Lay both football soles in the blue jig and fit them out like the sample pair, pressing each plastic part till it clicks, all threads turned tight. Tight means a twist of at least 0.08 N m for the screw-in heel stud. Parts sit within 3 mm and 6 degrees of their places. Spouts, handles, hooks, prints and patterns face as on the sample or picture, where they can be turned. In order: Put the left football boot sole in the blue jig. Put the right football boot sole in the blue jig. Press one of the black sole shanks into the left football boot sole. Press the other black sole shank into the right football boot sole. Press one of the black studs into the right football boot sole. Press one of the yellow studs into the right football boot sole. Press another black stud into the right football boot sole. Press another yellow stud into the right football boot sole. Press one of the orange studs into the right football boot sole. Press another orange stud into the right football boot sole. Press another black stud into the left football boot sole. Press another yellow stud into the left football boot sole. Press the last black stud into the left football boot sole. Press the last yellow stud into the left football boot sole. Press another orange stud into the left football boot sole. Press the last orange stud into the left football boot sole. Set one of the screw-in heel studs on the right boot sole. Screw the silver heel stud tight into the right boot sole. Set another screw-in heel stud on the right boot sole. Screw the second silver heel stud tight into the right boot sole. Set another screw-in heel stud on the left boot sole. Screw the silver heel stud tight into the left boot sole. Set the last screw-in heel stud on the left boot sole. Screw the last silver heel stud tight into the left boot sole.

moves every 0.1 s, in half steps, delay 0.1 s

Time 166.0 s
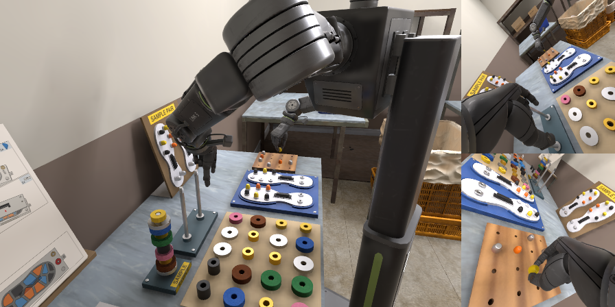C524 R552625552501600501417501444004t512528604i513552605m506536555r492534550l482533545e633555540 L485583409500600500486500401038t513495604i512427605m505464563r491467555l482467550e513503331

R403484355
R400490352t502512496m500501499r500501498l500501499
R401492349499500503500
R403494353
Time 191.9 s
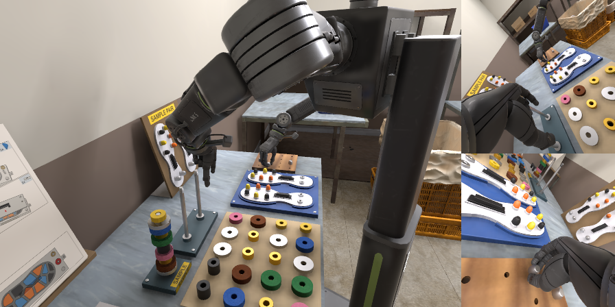C524 R538636533500600500417500444014t513526604i520552605m505552604r492534554l482533549e618551546 L485583409500600500486500401038t513495604i512427605m505464563r491467555l482467550e513503331

R512436453500470500500r500500498
R519436419500448500500i499493498r500500498l501500498
R527450392500428500500r500500498l500500498
R533468372498414501500
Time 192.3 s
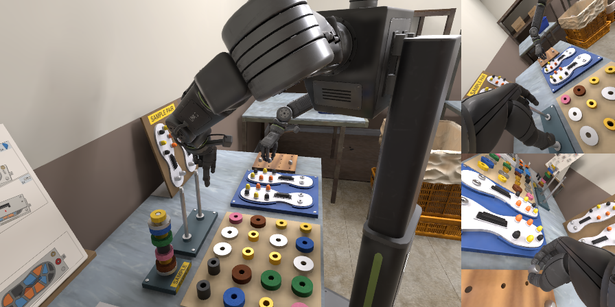C524 R539628529500600501423501437012t513527604i520552605m505552605r492534552l483533547e620547548 L485583409500600500486500401038t513495604i512427605m505464563r491467555l482467550e513503331

R534484363498406501500r500500498l500500498
R534492363497404499500e438520492
R532496364499402498500
R533496366499402498500r500501499l500501499
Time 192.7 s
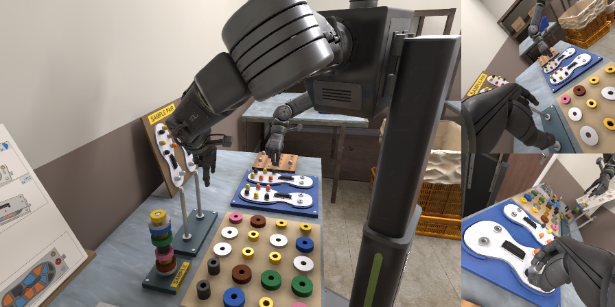C524 R544623507500600501465500406012t513527604i520552605m505552605r492534549l482533544e615549548 L485583409500600500486500401038t513495604i512427605m505464563r491467555l482467550e513503331

R533496367500402500500
R533496367500402500500
R534496363500402500500e387530451
R535498360499404498500r499501499l500501499e368520444
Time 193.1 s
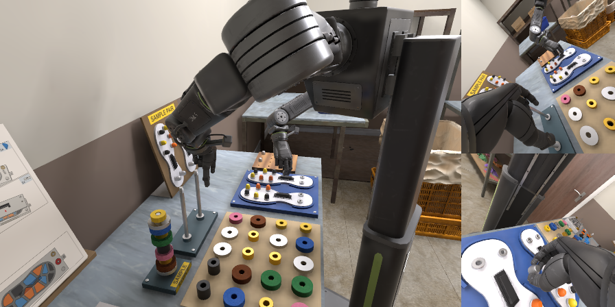C524 R549623488500600501511501401012t513527604i520552605m505552605r492534548l482534543e601554544 L485583409500600500486500401038t513495604i512427605m505464563r491467555l482467550e513503331

R533504366499412498500e361506437
R530512380499424498500e368502429
R525524408500442500500e403508433
R519532439500462500500e440514443
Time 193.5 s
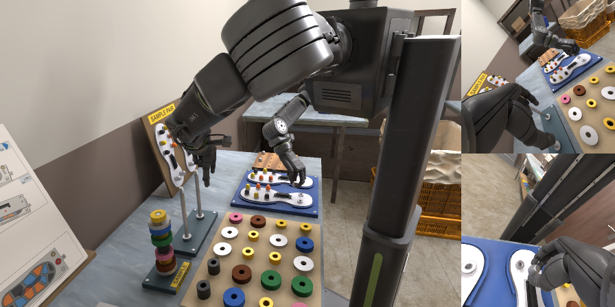C524 R554623464500600500562500422012t513527604i520552605m505552605r491535547l482535542e580556535 L485583409500600500486500401038t513495604i512427605m505464563r491467555l482467550e513503331

R513532466
R508524483498490501500
hold
hold
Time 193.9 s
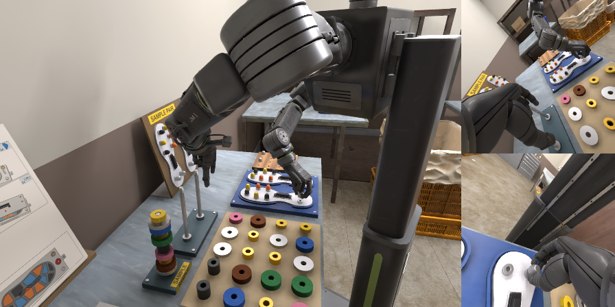C524 R556628456500600500575500433012t513527604i520552605m505552605r491535547l482535542e573558527 L485583409500600500486500401038t513495604i512427605m505464563r491467555l482467550e513503331

R503502501500500500500
hold
R503500501
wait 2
R502502499
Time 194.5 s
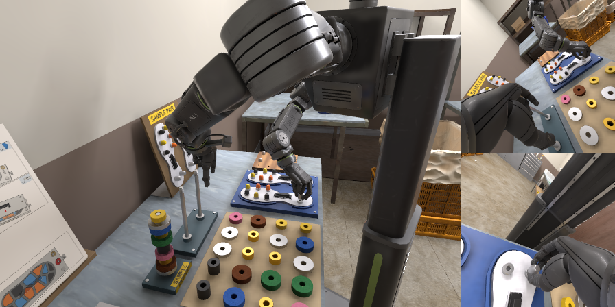C524 R556629456500600500575500434012t513527604i520552605m505552605r491535547l482535542e573559527 L485583409500600500486500401038t513495604i512427605m505464563r491467555l482467550e513503331

R503504497
R503508497
R504508498
R504508498
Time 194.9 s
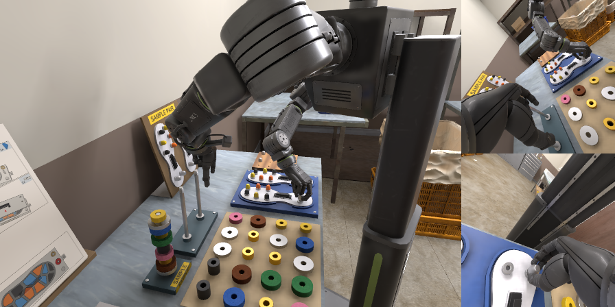C524 R556630455500600500575500434012t513527604i520552605m505552605r491535547l482535542e573559526 L485583409500600500486500401038t513495604i512427605m505464563r491467555l482467550e513503331

R503508501
hold
Ri500496499r500501500
hold
hold
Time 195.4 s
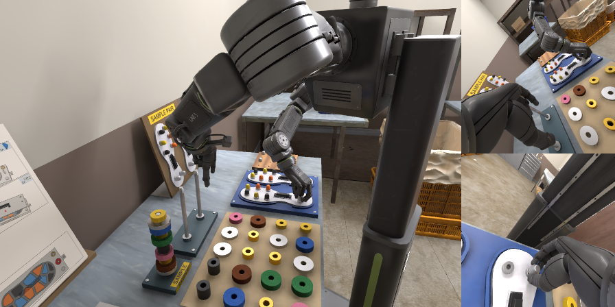C524 R556631455500600500575500434012t513526604i520551605m505551604r491536547l482535542e573559526 L485583409500600500486500401038t513495604i512427605m505464563r491467555l482467550e513503331

R504504500500544500500t501513497i499495499m499494498
R504504500500588500500t501513496
R504504500501622502500
R504502500498634501500i499495498m500495498
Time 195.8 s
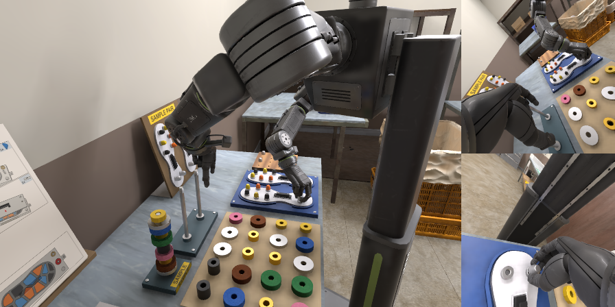C524 R556631455500600501555500417012t512526604i520551605m504550604r491536547l482535542e577560529 L484583409500600500486500401038t513495604i512427605m505464563r491467555l482467550e513503331

R504502498498634501500
R504502498498630501500
R504502498498626501500
R504502498498626501500
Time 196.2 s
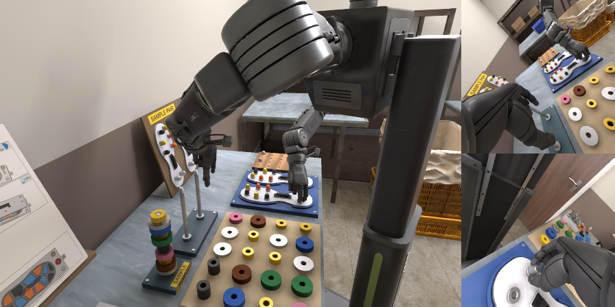C524 R556631455500600501495501400012t512526604i520550604m505551604r491536547l482535542e597565534 L485583409500600500486500401038t513495604i512427605m505464563r491467555l482467550e513503331

R504502500499628503500
R503502501499632503500
R503502501499636503500t504514496i499496499
R503502503501640502500
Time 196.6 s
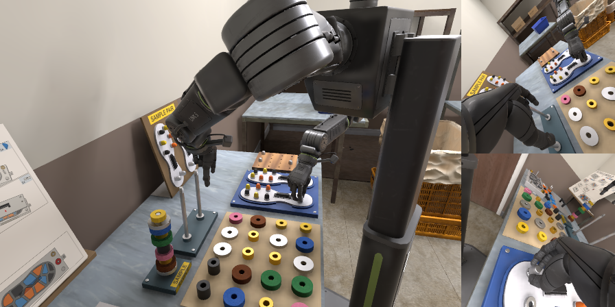C524 R556631455501600500426501433012t511526604i520550604m505551604r491536547l482535542e622572524 L485583409500600500486500401038t513495604i512427605m505464563r491467555l482467550e513503331

R503502503501642502500
R505502502503644501500t503510497i499497499m500496498e595514299
R505502502503646501500t501503499i500499499m500499499
R506502504503640501500t500499500i500501500m500501500
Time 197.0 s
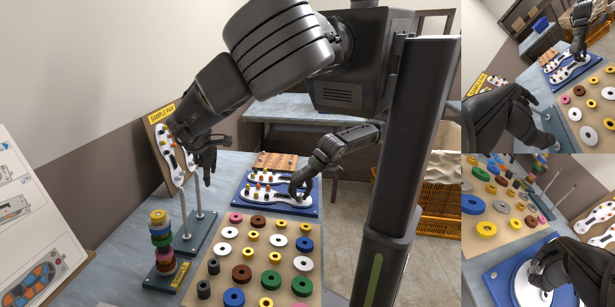C524 R556631455501600499400501503012t511526604i520551605m504551604r491536547l482535542e642578498 L485583409500600500486500401038t513495604i512427605m505464563r491467555l482467550e513503331

R506500504503604501500t500498500m500501500
R506498504503554501500t500498500i500502500m500501500
R504498505503482501500t500497500i500502500m500502500e501502528
R502498504501422502500t500496500i500505500m500504500r500499501l500499501
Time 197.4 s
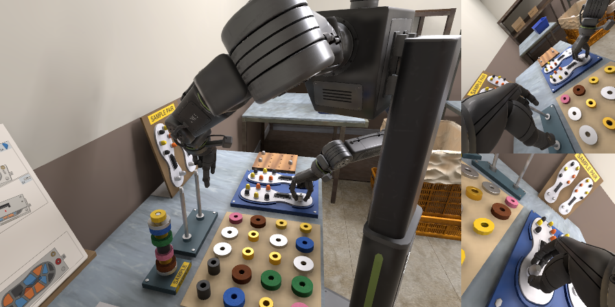C524 R556631454500600500414500551017t511524604i521553605m505554605r491536547l482535542e646576472 L485583408500600500486500401038t513495604i512427605m505464563r491467555l482467550e513503331

R502498504500382500500t501496500i500506500m500505500r500500503l500499503
R502500504500364500500i500504500r500499505e452500694
R501500502500360500500m501502501r500499503l501499505
R502500504500358500500r500498504l500500503
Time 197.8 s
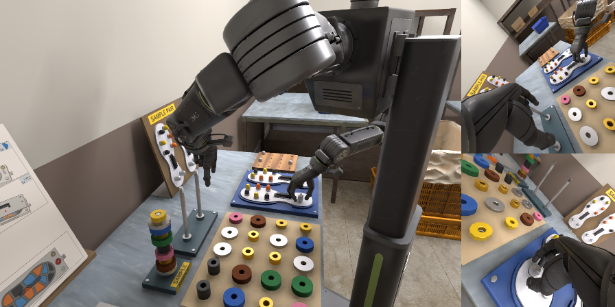C524 R556631454500600501400500493026t512520604i520558605m505559605r491535551l482534545e644578492 L485583409500600500486500401038t513495604i512427605m505464563r491467555l482467550e513503331

R503498503499362498500i499501501
R504498505497364499500l500500501
R504498505497368499500r500500502l500500501
R503500507497370499500
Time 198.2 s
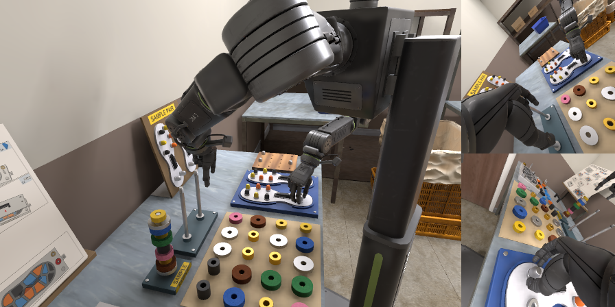C524 R556631454499600501433500426027t512520604i520559606m506559606r491533554l482534548e626574520 L485583409500600500486500401038t513495604i512427605m505464563r491467555l482467550e513503331

R502498505499374498500t501500501l500500501
R501498506499376498500
R502498504499372498500
R502498504499368498500
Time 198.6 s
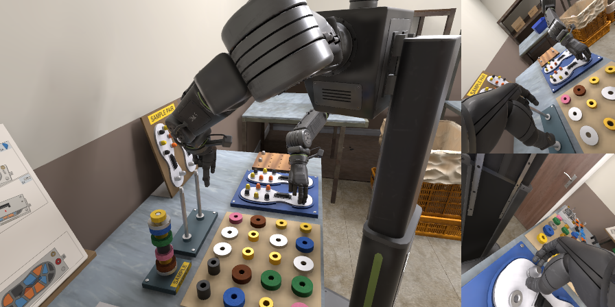C524 R556631455499600501495501400027t513520605i520559606m506559606r491534555l481534549e601566533 L485583409500600500486500401038t513495604i512427605m505464563r491467555l482467550e513503331

R501498502501362497500
R501496502499360498500t500504500i500496500m500497500l501499501
R502496499499356498500t500506500i500494500m500494500
R502494499499362498500t500506500i500493500e373464420
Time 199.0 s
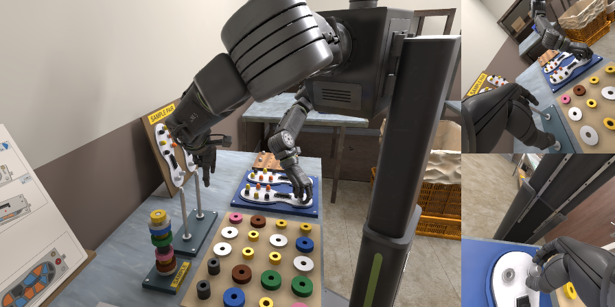C524 R556631455499600500564501423024t513521605i520558606m506557606r491534555l482533550e578560530 L485583409500600500486500401038t513495604i512427605m505464563r491467555l482467550e513503331

R502496499501398497500t500506500i500493500m500494500
Rt499501500i500493500m500494500
Rt499500499i500493499m500494499
Rt499506498i500497499m500498499
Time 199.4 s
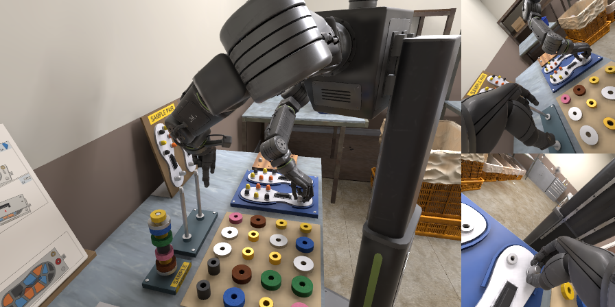C524 R556631455500600500594500466015t514523605i520550606m506551606r491534555l482533550e563556520 L484583408500600500486500401038t513495604i512427605m505464563r491467555l482467550e513503331

R503498501500496500500t500514496i499497498m500498498r500500499l500500499
Rt501520494i499495498m499496497r500500497l500500498
Rt501519494i499493497m499493497l501500498
Ri499492497l501500498
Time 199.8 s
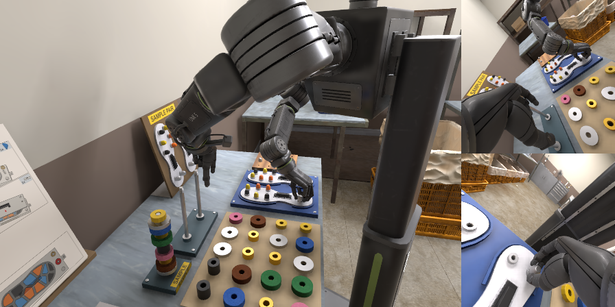C524 R556631455500600500595500468012t514526605i520550606m505551605r491533554l482533549e562555519 L485583409500600500486500401038t513495604i512427605m505464563r491467555l482467550e513503331

R504498498500524500500r500500498l501500498
R504500498500566500500r500500498
R504500498500608500500e575512566
R502502499498632501500m500493497r500500498l500500498
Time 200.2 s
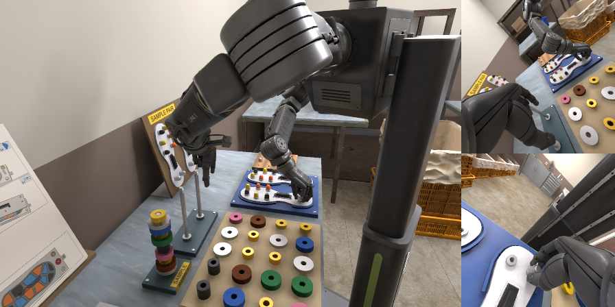C524 R556631455500600500587500451011t514526605i521549605m505550605r492533551l483533547e564556521 L484583409500600500486500401038t513495604i512427605m505464563r491467555l482467550e513503331

R503500501498640501500
R503500501498638501500
R503500501498634501500r500501498l500501498
R503500501498628501500
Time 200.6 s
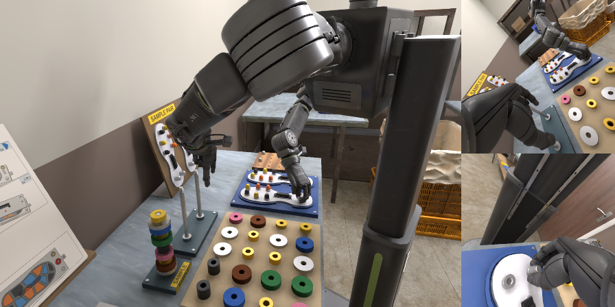C524 R556631455500600501531501405011t513526605i521549605m505551605r492533550l482533545e580558533 L485583409500600500486500401038t513495604i512427605m505464563r491467555l482467550e513503331

R503500501498624501500
R502500499496624502500
R503498501498626501500r500501499l500501499
R503498501499630503500
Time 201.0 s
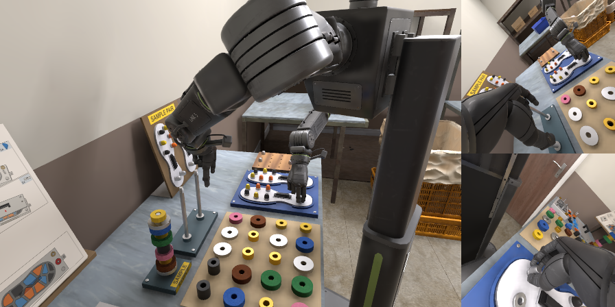C524 R556631455501600500464500407011t513526605i521549605m505551605r492534548l482534543e602565534 L485583409500600500486500401038t513495604i512427605m505464563r491467555l482467550e513503331

R503500503501634502500
R503500503501638502500
R504500505501642502500t503517495m500492496r499501499
R504500505503646501500e613528315
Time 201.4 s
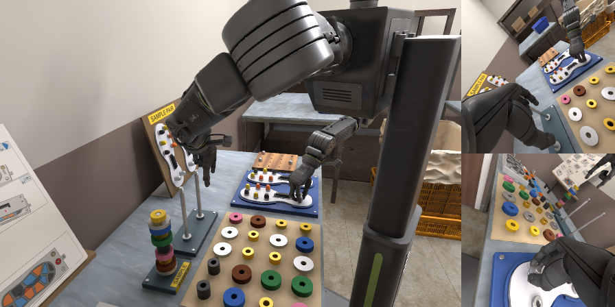C524 R556631454501600499411500454011t512526605i520548605m505551605r492535547l482535543e628574519 L485583409500600500486500401038t513495604i512427605m505464563r491467555l482467550e513503331

R506500504503648501500t502509498i499497499m500496498
R506500504503650501500t499500500i500499500m499500500r501499501
R506500504503626501500t500499500i500501500m500501500
R508498503503582501500t500498500i500501500m500501500e515492375
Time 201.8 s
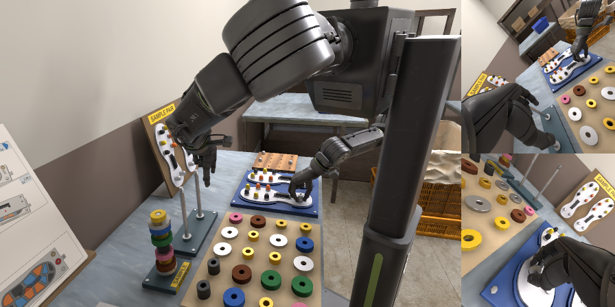C524 R556631454500600499402500522013t512526605i521549605m505552605r491535547l482535542e643578489 L485583408500600500486500401038t513495604i512427605m505464563r491467555l482467550e513503331

R506498504t501498500i500502500m500501500
Rt500497500i500503500m500502500
R504500505502506499500t500495499i500509499m500506499r499500502l500499502e505496481
R503500503i500510499m500505499r499499503l500498505e504496483
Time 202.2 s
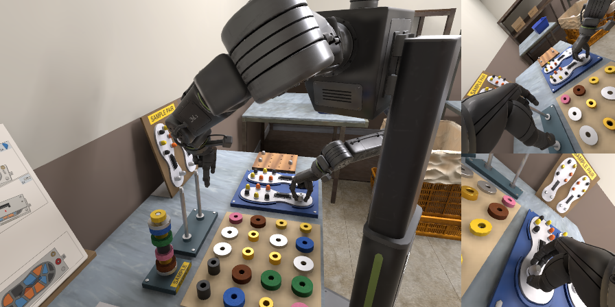C524 R556631455499600499416500554018t512523605i521552606m505555606r492535548l482535543e645577474 L485583408500600500486500401038t513495604i512427605m505464563r491467555l482467550e513503331

R501498502502476499500i499507500l500499503
R500498500500434500500i499502500r500500505
R500498500500392500500i499499500r500500504l501500501e489504645
R501500502500368500500i500498500
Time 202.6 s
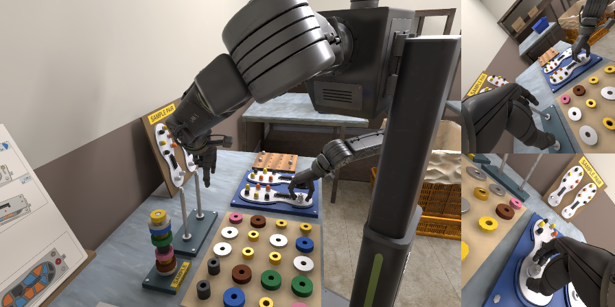C524 R556631455500600500411500545028t512519604i520561605m505560605r491534551l482533546e646577476 L485583408500600500486500401038t513495604i512427605m505464563r491467555l482467550e513503331

R502500504500358500500r500500502
R502500504498356501500l500500501e406480699
R503500503497358499500l500500501
R504498505499362498500l500500501
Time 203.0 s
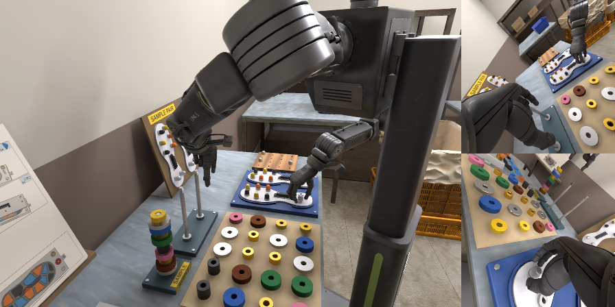C524 R556631454500600501404500473028t512519604i520559605m505560605r492534555l482533547e638577505 L485583409500600500486500401038t513495604i512427605m505464563r491467555l482467550e513503331

R505498507499366498500l500500501
R503500507499368498500l500500501
R503500507499372498500l500500501
R503500507499376498500l500500501
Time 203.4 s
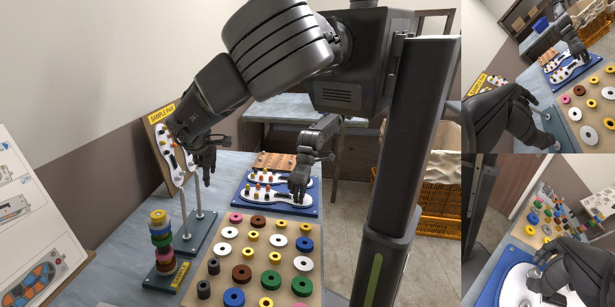C524 R556631454499600501456500410028t512519604i520559605m505560605r492534555l482533549e615571528 L485583409500600500486500401038t513495604i512427605m505464563r491467555l482467550e513503331

R502498505499378498500
R502498504499376498500e354456496
R502498504499370498500
R503498501501362497500
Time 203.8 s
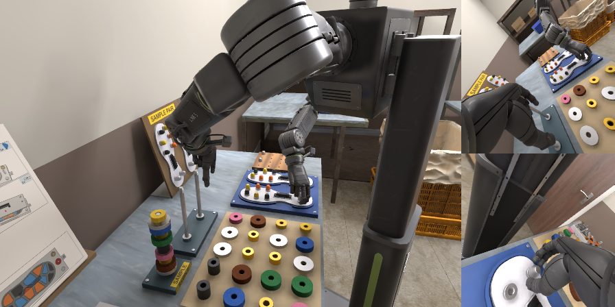C524 R556632455499600501522501402028t512519604i520559605m505560605r492534555l482533549e590562534 L484583409500600500486500401038t513495604i512427605m505464563r491467555l482467550e513503331

R503496501501358497500t501504500i500496500m500496500
R502496499501354497500e371470419
R500496500501378497500i500496500m500496500e386464425
R501496502501420497500t500503500i500496500m500496500
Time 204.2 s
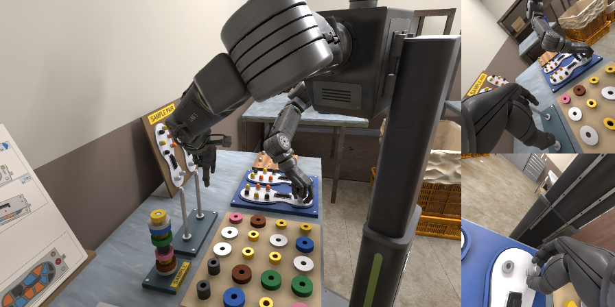C524 R557631455499600500578501437022t513522604i520556605m505557605r492534555l482533549e570558526 L485583409500600500486500401038t513495604i512427605m505464563r491467555l482467550e513503331

R501496502501460497500i500496500m500496500
Rt500503500i500496500m500496500
Ri500496500m500495500
Rt500498500i499500500m500495500
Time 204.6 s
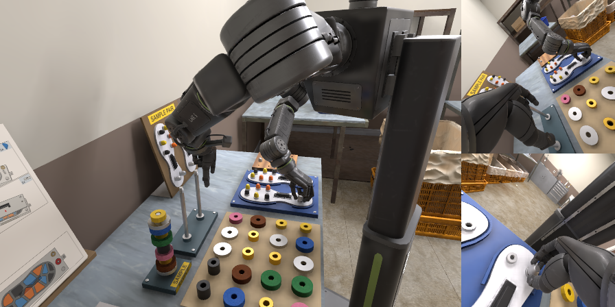C524 R556631455500600500595500468015t513524604i520552605m505552605r492534555l482533549e561554519 L485583409500600500486500401038t513495604i512427605m505464563r491467555l482467550e513503331

R503500501500508500500m500497500
R502502499500544500500t501506499i499497499m500499499
R503502501500588500500t501511498i499494499m500497498r500500498l501500498e560510557
R503502501498622501500t501508499i500496499m500498499
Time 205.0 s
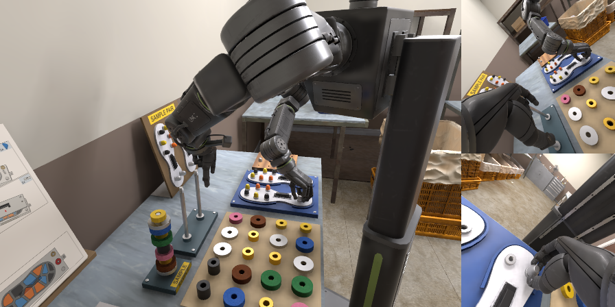C524 R556631455500600500590500457014t513524604i520551605m505550605r492534555l482533549e562555520 L484583408500600500486500401038t513495604i512427605m505464563r491467555l482467550e513503331

R503502503498638501500t501507499i500496499m500497499r500500497
R503502503498640501500t502509498l500500498
R503502501498636501500t503510497i499495498m500496498r500500498
R504500500498628501500t504512496m499495497r500500498l500500498
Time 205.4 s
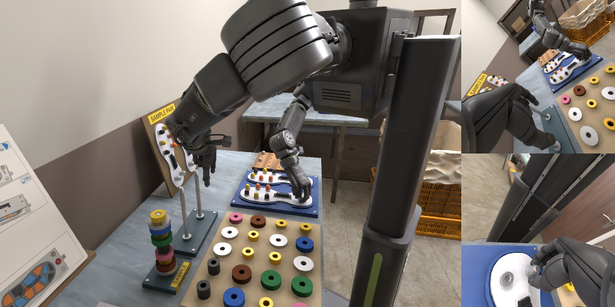C524 R556631455500600501539501408012t511525604i520550605m505550605r492534552l482533547e577557532 L485583409500600500486500401038t513495604i512427605m505464563r491467555l482467550e513503331

R504500500498622501500t504513496i498494498m499494497r500500498l501501498
R504500500496622502500t505514496r500500498
R504500500496624502500i499493498r500500498l500501498
R504500500498628501500m500495498r500501498
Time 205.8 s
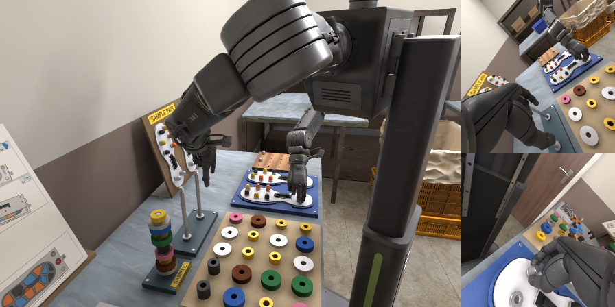C524 R556632455500600501481501402012t511525604i520550605m505549604r492534550l483534545e598563535 L485583409500600500486500401038t513495604i512427605m505464563r491467555l482467550e513503331

R504500500501632502500
R505500502501638502500
R507500501501642502500
R507500501501646502500t506514496r500501499l500501499e629536326
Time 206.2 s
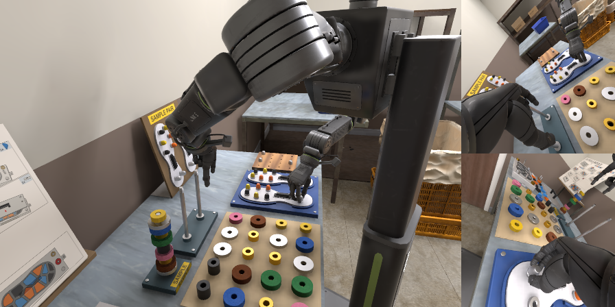C524 R556631455501600500416500446012t511525604i520549605m505549604r492534548l482534543e624573522 L485583409500600500486500401038t513495604i512427605m505464563r491467555l482467550e513503331

R507500501501648502500t504511497i499495498m500496498
R507500501503650501500t502503499i499498499m500499499l500500501
R507500501503642501500t500499500i500501500m500501500r500499501l500499501
R507498501503604501500t500498500i500501500m500501500
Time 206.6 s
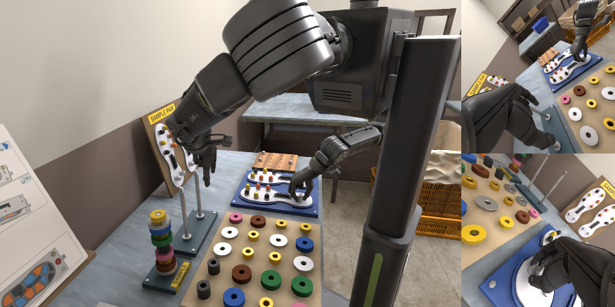C524 R556632455500600499402501522013t510525604i520550605m505550604r492535548l482535543e642579494 L485583409500600500486500401038t513495604i512427605m505464563r491467555l482467550e513503331

R507498501503560501500t500498500i500502500m500501500e510490404
Rt500497500i500502500m500501500
Rt501495500i500507500m500506499r500500501l501500501
Rt501497501i500507500m500507500r500499502l500500502
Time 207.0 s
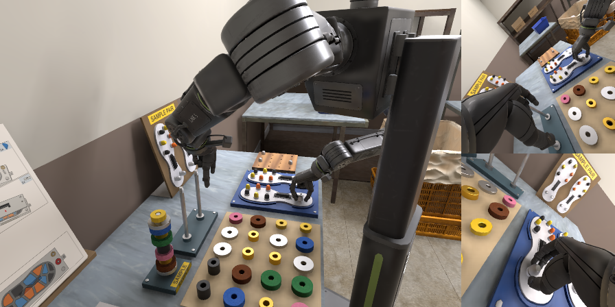C524 R556631455500600500416500554019t510522604i520553605m505553605r492534549l482534544e645578475 L485583408500600500486500401038t513495604i512427605m505464563r491467555l482467550e513503331

R503498501500494500500t502498500r500500505l500499503e503498497
R500498500500456500500t501500500i499502500m500502500r500500504e506502548
R500500500500412500500t501500500r500500503l501498503
R499500503500378500500r500500502
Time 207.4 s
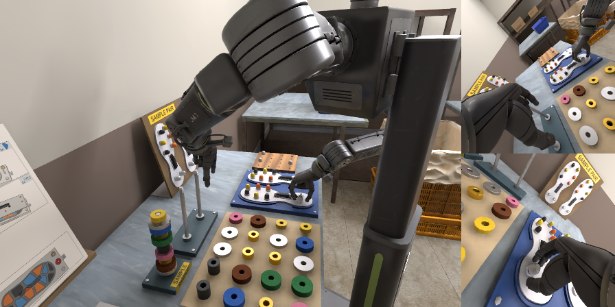C524 R556631455500600500411500545027t512520604i520560605m505559605r492534553l482533547e645577476 L485583408500600500486500401038t513495604i512427605m505464563r491467555l482467550e513503331

R502500504500362500500e451494692
R502498504500356500500r500500502l500500501
R503498503500356500500m501500501
R503498503499358498500
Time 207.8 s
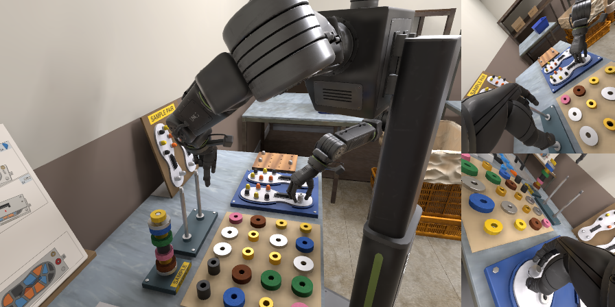C524 R556631454500600501404500473027t512519604i520560605m505559605r492534555l482532549e640577502 L485583409500600500486500401038t513495604i512427605m505464563r491467555l482467550e513503331

R503498503497362499500l500501501
R502498505497366499500
R503500507497370499500
R503500507499376498500
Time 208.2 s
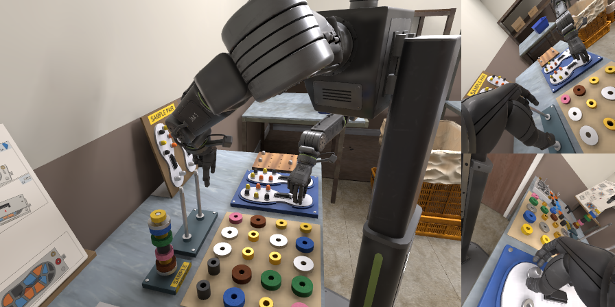C524 R556631454499600501449500414027t512519604i520560605m506559606r492534556l482533550e618572526 L485583409500600500486500401038t513495604i512427605m505464563r491467555l482467550e513503331

R502498505499378498500
R502498505501378497500
R502498504501374497500
R501498502501368497500
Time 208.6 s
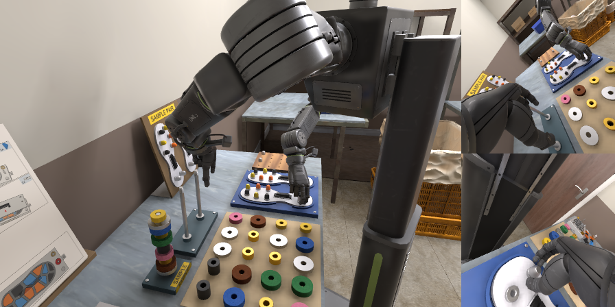C524 R556632455499600501514501401027t512519604i520560605m506559606r492534556l482533550e593562534 L485583409500600500486500401038t513495604i512427605m505464563r491467555l482467550e513503331

R503496501499362498500t500502500i500498500m500496500
R503496501499356498500t500505500i500495500m500494500
R502496499499360498500m500494500e384474415
R500496500501396497500t500504500i500495500m500494499
